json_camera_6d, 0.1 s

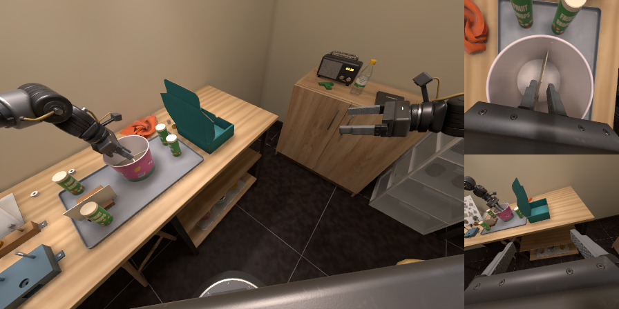R 334 -99 492, -74 -9 66, 59 -56 59, 110. L -408 -2 677, 25 47 85, 63 59 -51, 22. Base. Camera 617, 0 -66 -75
{"right": {"position": [0.334, -0.099, 0.492], "rotation": [-0.316, -0.826, -0.467, 0.589, -0.556, 0.586], "gripper": 0.110}, "left": {"position": [-0.408, -0.002, 0.677], "rotation": [0.735, -0.662, 0.146, 0.629, 0.587, -0.510], "gripper": 0.022}, "base": [0.000, 0.000, 0.000]}

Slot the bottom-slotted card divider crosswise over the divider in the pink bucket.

{"right": {"position": [0.334, -0.099, 0.491], "rotation": [-0.316, -0.826, -0.468, 0.589, -0.557, 0.585], "gripper": 0.110}, "left": {"position": [-0.423, -0.004, 0.629], "rotation": [0.721, -0.675, 0.157, 0.647, 0.576, -0.500], "gripper": 0.028}, "base": [0.000, 0.000, 0.000]}
